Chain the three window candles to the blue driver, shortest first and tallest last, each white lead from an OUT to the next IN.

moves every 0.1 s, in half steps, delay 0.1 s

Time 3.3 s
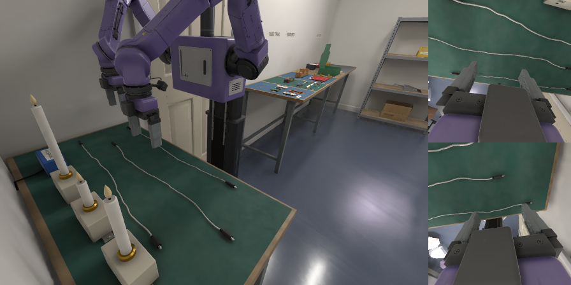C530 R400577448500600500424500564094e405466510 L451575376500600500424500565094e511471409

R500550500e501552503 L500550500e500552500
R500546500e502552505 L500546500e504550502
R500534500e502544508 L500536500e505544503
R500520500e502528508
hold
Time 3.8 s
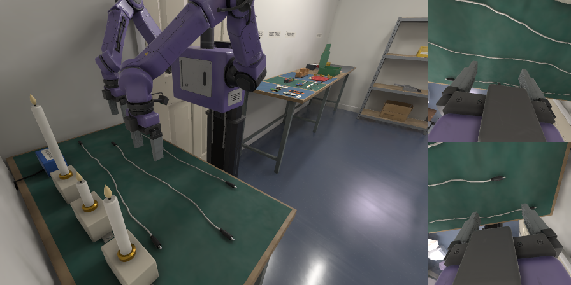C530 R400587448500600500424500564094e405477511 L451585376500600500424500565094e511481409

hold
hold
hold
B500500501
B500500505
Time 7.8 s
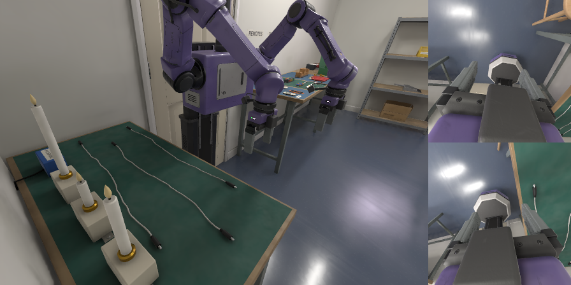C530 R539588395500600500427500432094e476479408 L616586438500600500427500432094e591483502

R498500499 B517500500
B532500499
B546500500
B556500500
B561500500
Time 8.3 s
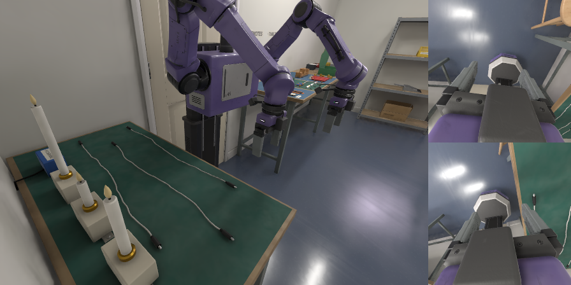C530 R547587388500600500427500431094e484479400 L623585430500600500427500432094e598483494

B561500500
B556500500
L498498504 B547500500
B534500500
B518500500
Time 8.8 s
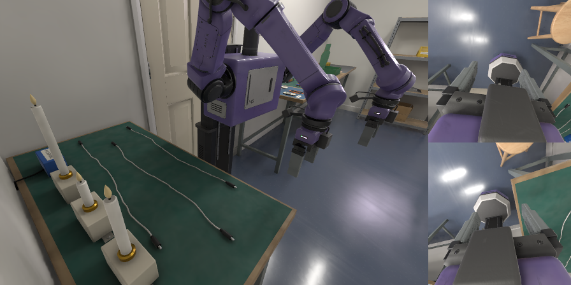C530 R568588366500600500427500431094e504479379 L644586408500600500427500432094e618483473

B505500498
B499500492
B499500484
B500500476
R501504494 L501504494 B500500468
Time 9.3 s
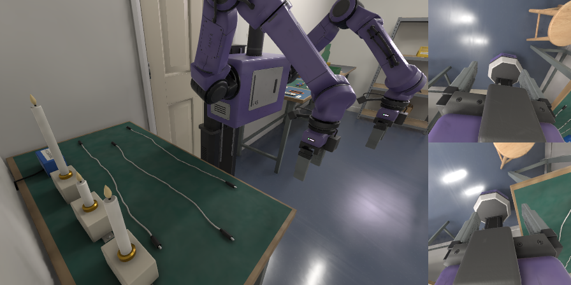C530 R568587363500600500426500433094e506479376 L645585404500600500426500433094e621483468

L500502496 B500500461
B500500454
R496498503 B500500447
R497500501 L498498499 B500500440
L499500497 B500500434
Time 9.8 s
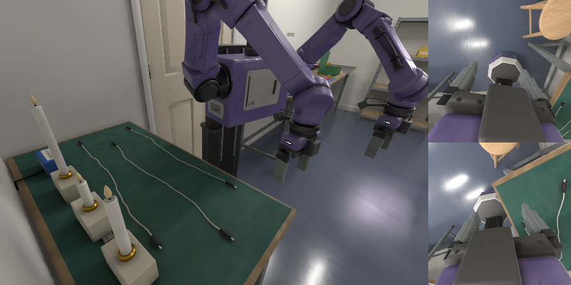C530 R552588358500600500417500444094e493479380 L635586387500600500417500444094e620483454

R498500499 B500500430
B500500425
B500500421
B500500417
B500500415
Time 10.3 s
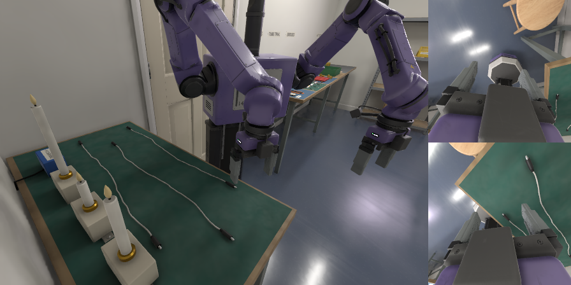C530 R524588355500600500406500467094e472479393 L611586362500600500406500467094e614483432

B500500413
B500500412
R499500502 B500500411
B500500411
B500500411
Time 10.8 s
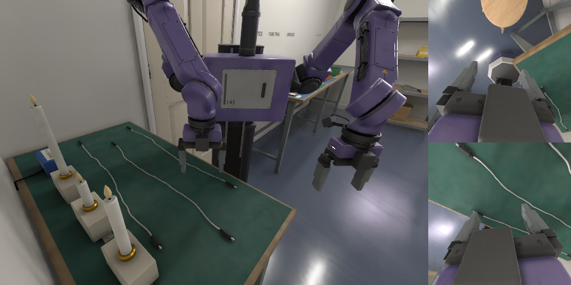C530 R490588362500600500400500498094e451479414 L575586343500600500400500498094e599483407

B500500413
B500500416
B500500420
L500500500 B500500424
B500500428
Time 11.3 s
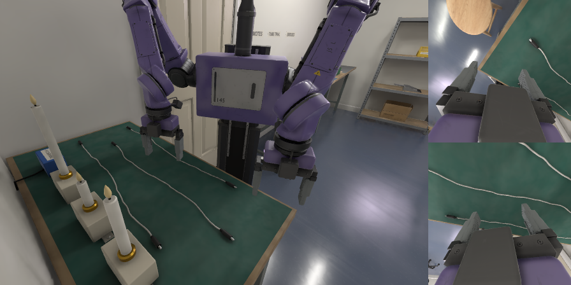C530 R460588379500600500404500528094e439479440 L535586335500600500404500528094e578483389

B500500433
B500500438
L502500501 B500500445
B500500452
R501500498 B500500459
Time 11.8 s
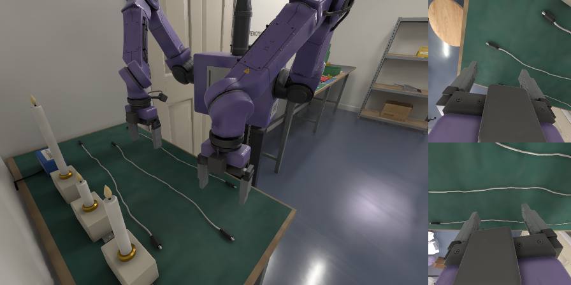C530 R441588398500600500413500549094e435479462 L504586337500600500413500549094e558483380

L503500499 B500500466
B500500473
B500500482
R503498499 B500500490
L503498499
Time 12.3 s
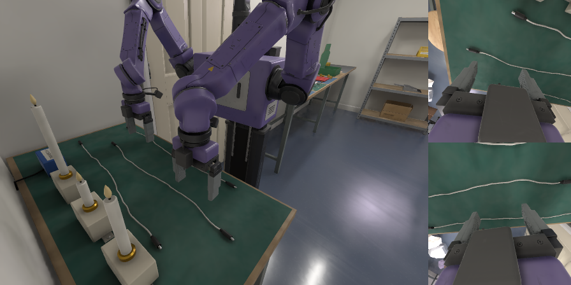C530 R434588409500600500419500559094e435479473 L490586341500600500419500559094e548483378

hold
R501500498
hold
L500500500
hold
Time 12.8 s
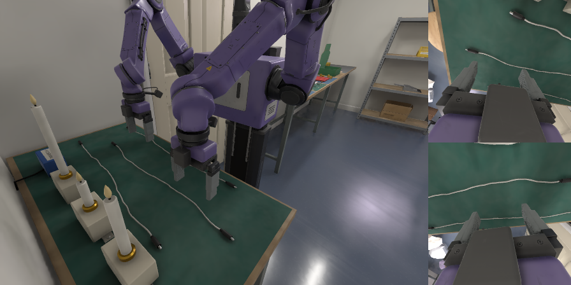C530 R434588409500600500420500559094e435479473 L490586341500600500420500560094e548483378

hold
R493500501499510502460 L498502499499492502460
R482502504499520502460 L493502496497484501460
R465506510496532503460 L489506491496474503460
R447510517496540503474 L483510489496468503474
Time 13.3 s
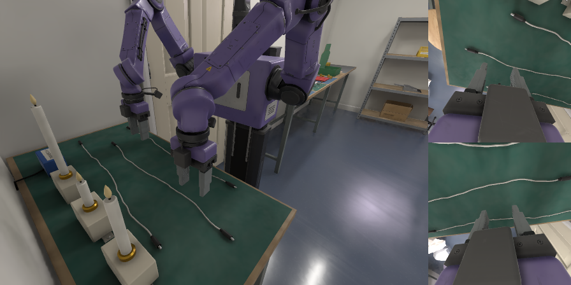C530 R432588409499600500424500565054e436478473 L489586340500600499416500555052e547483378

R432514524495546504500 L482516488495464502500
R421516527495548504500 L480518487495462502500
R416518532496548507500 L478520486494462503500
R415518533497546505500e492504502 L478520486494460503500
R415518533499546506500e489506499 L478522486495462502500
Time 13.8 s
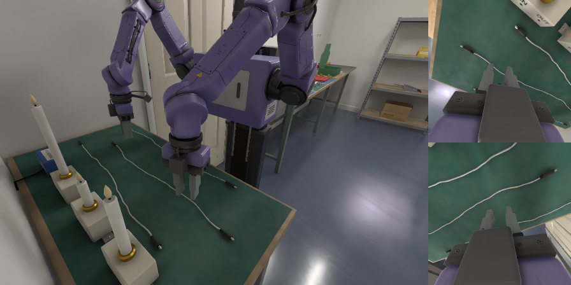C530 R417591414496600497449500586028e436478474 L485589338499600495405500531028e541484380

R415518533499546506500 L478522486495462502500
R415520533498548508500 L478522486493462501500
R415520533498548508500 L481522485493462501500
R415520533498548508500 L481520485493462501500
R415518533499546506500 L481522485493462501500
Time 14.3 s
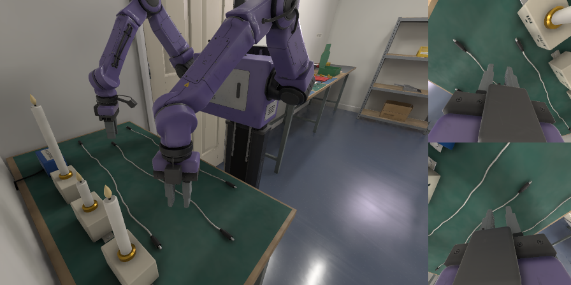C530 R399596422491600498482500598028e434480473 L480594335500600491400500502028e532488383

R415520533501546507500 L478522486493462501500
R415520533501546507500 L478522486494462499500e467528502
R414520532501548507500 L478522486494462499500e474528493
R414518532501548507500 L481522485494462499500e480530487
R414518532501548507500 L478522486494462499500e478532486
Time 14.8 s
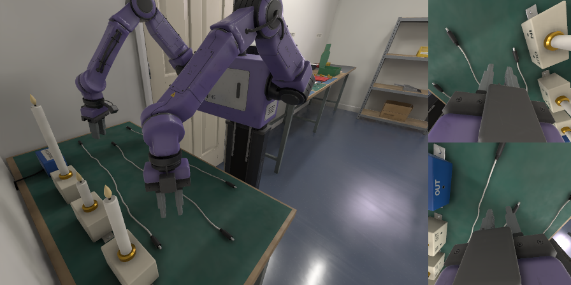C530 R381600429486599502517500599028e430484468 L476599331504599487403500474028e524494384

R415518533503546506500 L477522483494462499500e479536484
R416518532503546506500 L474522481495462497500e478540481
R419518531503546506500 L472520476495462497500e479546477
R425516525503546506500 L472518476495462497500e481548476
R435514519503546506500 L475516475495464497500e483548477
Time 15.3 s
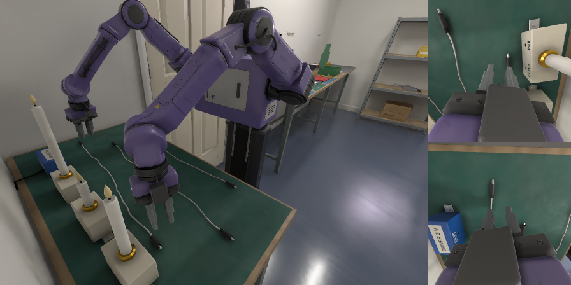C530 R363604435484598509550500587028e424491463 L471604327510598485415501448028e520502380

R449510513503540506500 L479512479495468497500e486542481
R463506509503532504500 L484508484496474498500e490534485
R477504504501520503500 L491506491498482499500
R489502503
L499500497
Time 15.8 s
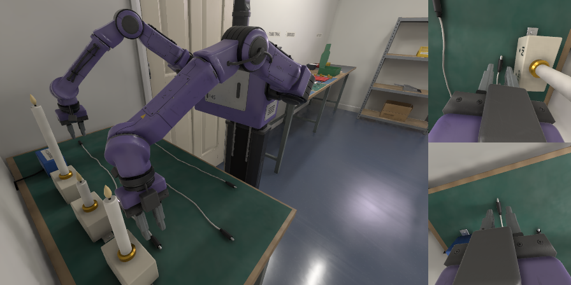C530 R353606438485598515570500571028e420498458 L467606324515598485427500432028e517510376

hold
hold
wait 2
R500514500 L502514501
R499530497 L503530499498500499500
R499544497 L503544499
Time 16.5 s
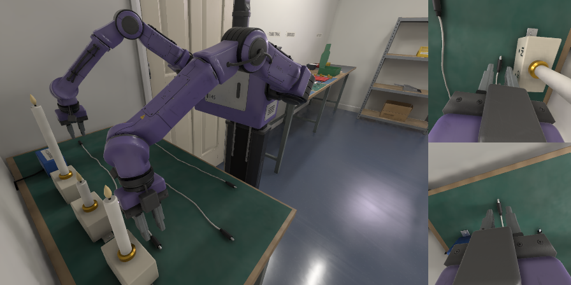C530 R353606438484598515570500571028e420499458 L467606323515598485428500431028e516511376

R497546496 L499544497e499524490
R500534500 L498534499e503520486
R500522500 L500520500499500502500e506512485
hold
hold
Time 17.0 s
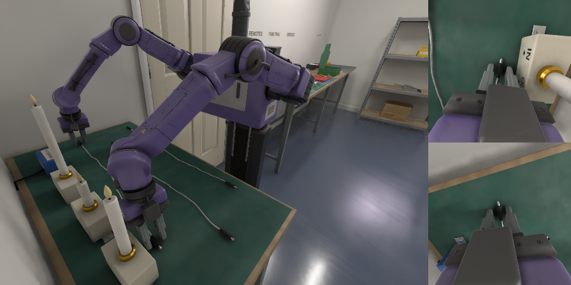C530 R353614437485598515570500571028e417503456 L467614323516597484428500431028e516516374

R500500500500502500500
R500500500500502500472 L500500500500500500472
hold
hold
hold
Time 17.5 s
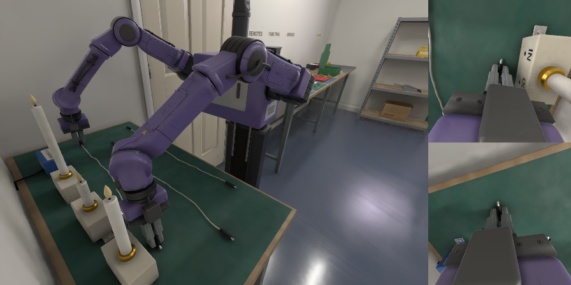C530 R353615437485598515571500571010e417504456 L467614323515598484428500431010e516516373

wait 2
R502488501500496500500 L501490503500502500500
R503478499500492500500 L503480506500506500500
R506468497503480499500e505474519 L505468516500518500500
R510464494504468497500e506472522 L507464529500528500500
R516470491504458497500 L501468535500536500500
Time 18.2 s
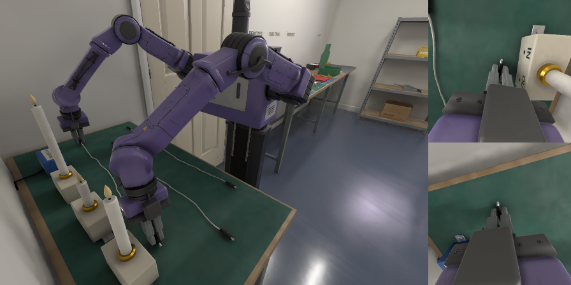C530 R353612437484598515567500574010e418502457 L467612324514598483425500434010e517513374

R520478484504454497500 L494478540500540500500
R526488482504454497500 L485488535501542498500
R526494478504454497500 L477496533501542498500
R528498479504454497500 L473498528501542498500
R528500479504452497500 L471500527502542501500
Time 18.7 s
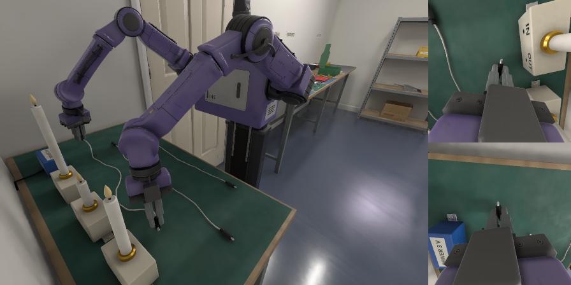C530 R358607434481597512540497591010e420497460 L466607332509597480409500458010e519505378

R527500480503452499500 L472500526502542501500
R527500480504452500500 L472500526502542501500
R527500480504454500500 L472500526500540500500e505500496
R526500478504454500500 L470500525499542502500
R526498478504452500500 L470500525499540502500
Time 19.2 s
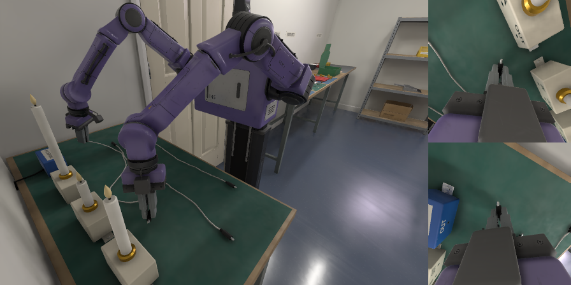C530 R363608430478597508506493600010e422494462 L460607337503598478401500488010e519504378

R524500477504452500500e497494514 L469500524500542500500
R520500472504452500500 L467500523500542500500
R513500464504454500500 L466500520500542500500
R506500455504454500500 L462500515500542500500
R500500450504454502500 L461500513500542500500
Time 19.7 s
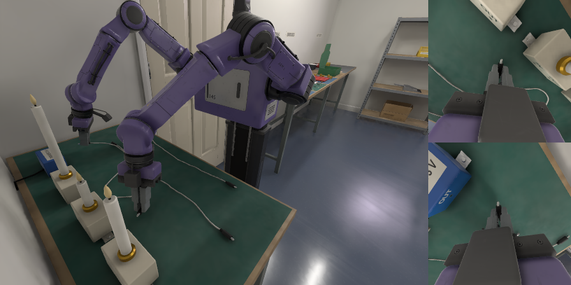C530 R368608424476597503471490595010e421493464 L453607342496598478402500519010e519505377

R498500446504452502500 L460500510500542500500
R496500445504452502500 L461500508500542500500
R495502451504452502500 L466502508500542500500
R495504459503454504500 L471504507500540500500
R497504469501460503500 L477504505502534501500
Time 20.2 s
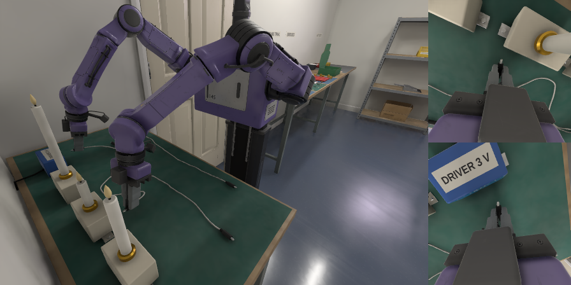C530 R367608413475597498440487579010e418497463 L444608345490598481413501548010e518509375

R499504477501468503500 L484504505502528501500
R500502488500480500500 L490502501499518502500
R499500493500490500500 L496502503500510500500
R499500497500496500500
hold
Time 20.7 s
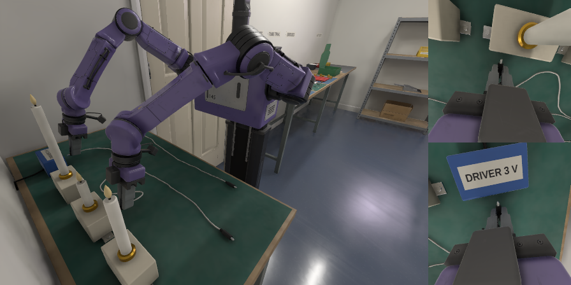C530 R367608408475597493425485564010e416499464 L441608345486598483423500564010e519512373

hold
hold
hold
R496498495 L495500493
R491498488 L491500488499500502500
R488498484 L486500483
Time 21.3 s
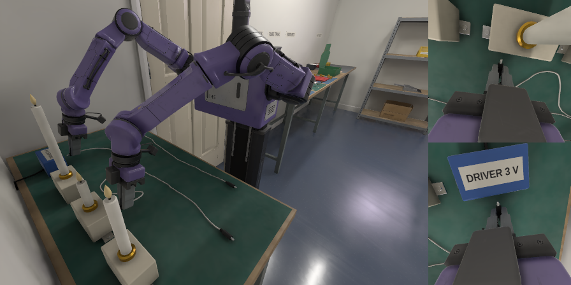C530 R367609408475597493424485563010e416499464 L441608345486598484424500565010e519512372

R486500483 L486500483e497518494
R488500484 L486500483e495522493
R486500483 L486498483e495522493
R486500483 L486498483
R483498481 L486500481
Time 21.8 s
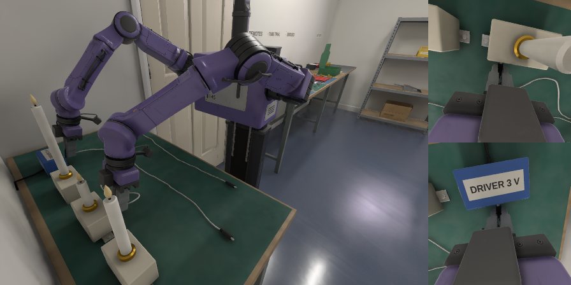C530 R364609405475597493424485563010e415502462 L438608342486598484424500565010e518516371

R480498478 L481500476
R480498475 L480500475
R479500477 L478500474
R482500479495502504500 L480502478
R491500491e501494507 L491500488
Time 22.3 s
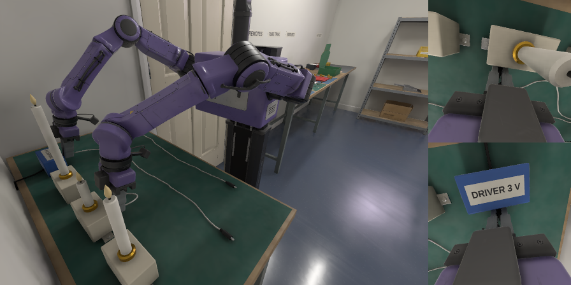C530 R363608403477597494424485563010e413505461 L437608341487598485424500565010e516521371

R496498498 L496500495
R501498503 L500500500
R503498504 L502500501
L502500501
hold
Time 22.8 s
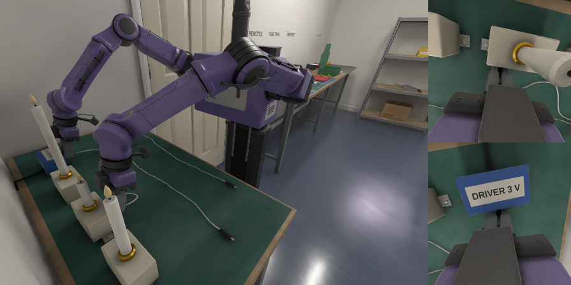C530 R363609403475597493425485564010e414504462 L437608341486598484424500565010e517518371

hold
hold
hold
L504500502
hold
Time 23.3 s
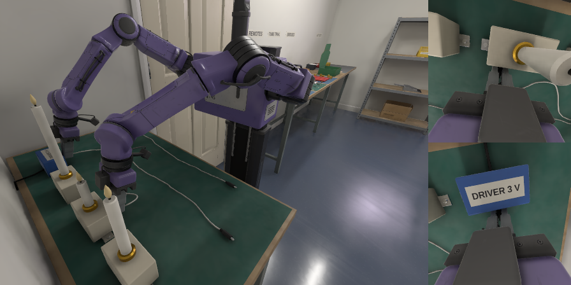C530 R363609403475596493425485564010e414503462 L437608341485597483424500565010e517517371

hold
hold
R503498504500500500518 L503500504501500498518
hold
hold
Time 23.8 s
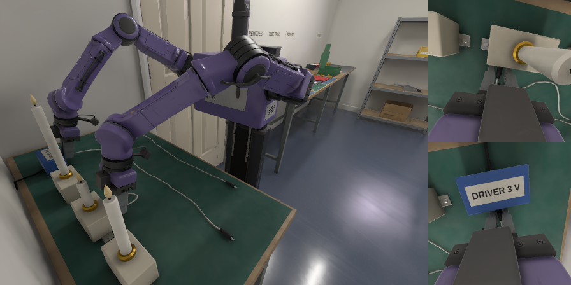C530 R363609404475596493425485564028e414503462 L437609341485598483424500565028e517517371

hold
R503492504 L503492504
R509478509 L510478510
R518466521500506500500 L523466517500492500500
R528462532498518499500 L538462523500482500500
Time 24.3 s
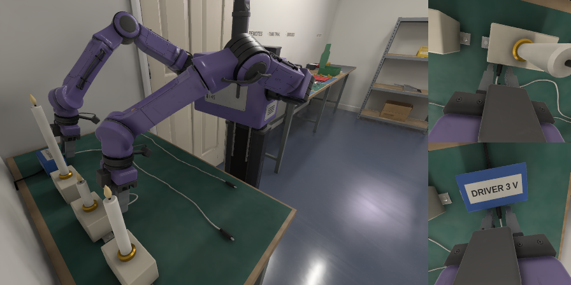C530 R364607405475596493425485564028e414502463 L438607342486598483424500565028e518516371

R532470538498532499500 L551470519500470500500
R531482535497540496500 L562482507500460500500
R527494533497544496500 L569494495500456500500e525452514
R527500531497546496500 L575500484500454500500e525458509
R526500532496546498500 L577500481500454500500e525462509
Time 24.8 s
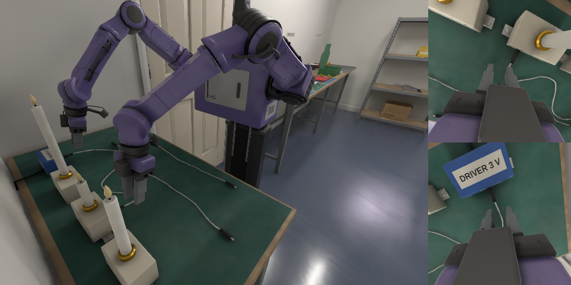C530 R370602412475597497442488581028e420494465 L450602344490597480410500544028e522504375

R527500533496546498500 L580498480501454498500e524464511
R527500533496546498500 L580498480501454498500e521466512
R527500533496548498500 L580500480501454498500e521470512
R527500533496546498500 L579500482500454500500e520470513
R527500533496546498500 L579500482500454500500e520474513
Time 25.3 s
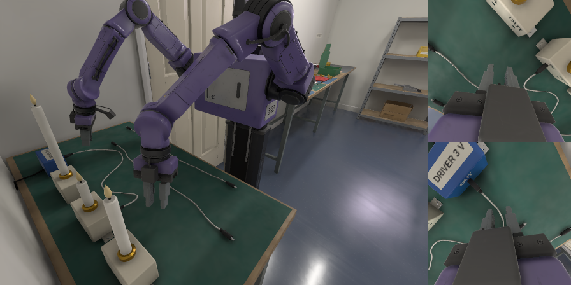C530 R376602419476597503474491596028e427489462 L466602340497598478401500511028e528496377

R526498535496546498500 L580498480498454499500e519474511
R526500535496546500500 L580500480501454498500e518478510
R527500533496546500500 L580500480501454498500e518480508
R527500533496546500500 L580500480500454500500e518482508
R527500533497546501500 L580500480500454500500
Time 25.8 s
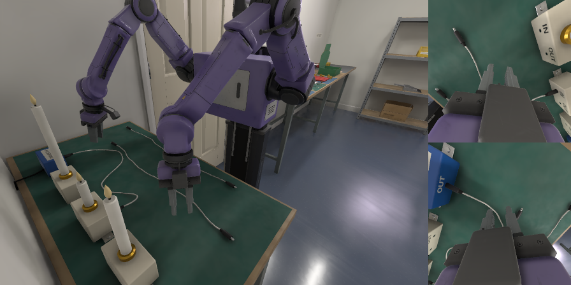C530 R381602426478597507507494600028e433485460 L483602336505598479403500477028e532491379

R525500534497546501500 L580500480500454500500
R526504532497546501500 L580504480501454498500
R526510532496546500500 L579508482499454497500
R526514532495546502500 L573514483499456497500
R523516529496546503500e514500487 L564516487500456500500
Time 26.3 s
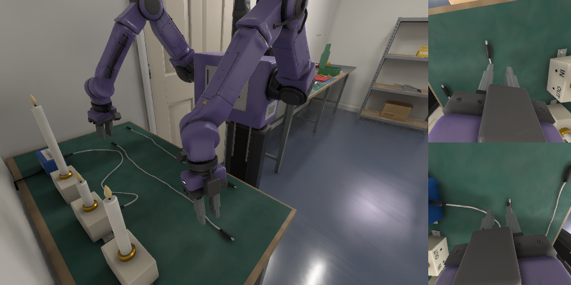C530 R387603433481598511541497591028e439483458 L500603331512598482416500445028e535488380

R520514525496544503500 L551516490500458500500
R514512519499536502500 L541514493500464500500
R511510513499526502500 L528510495500474500500
R505506507500514500500 L515504497500486500500
hold
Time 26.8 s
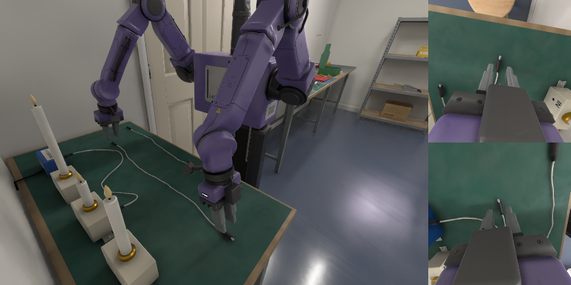C530 R390606438483597515564500577028e441483455 L510606329516598485433500425028e535488380

R500500500500502500500
R500500500 L500500500
hold
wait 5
L498500499
hold
